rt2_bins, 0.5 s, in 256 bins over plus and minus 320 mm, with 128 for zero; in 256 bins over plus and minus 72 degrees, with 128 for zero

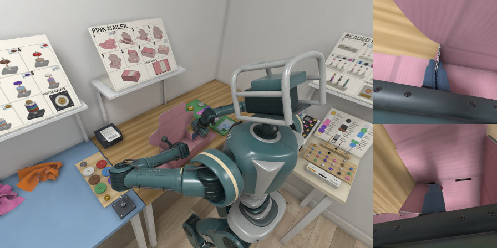R 443 -86 838, 28 23 -93, -96 0 -29, 0. L 447 140 856, 73 4 -69, 6 -100 1, 2. Base. Camera -138 529 1663, 55 -52 -65, -65 -76 5

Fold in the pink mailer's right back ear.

0 138 149 128 111 112 128 255 128 128 128 128 128 128 255 128 128 128
